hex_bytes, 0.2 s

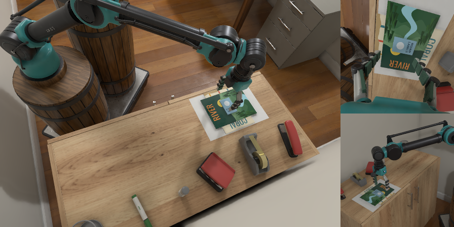R 294 716 442, 0 100 0, 39 0 -92, 93. Camera 782, 8 89 45, 100 -9 0

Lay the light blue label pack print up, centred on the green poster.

67A6D270080080080033C
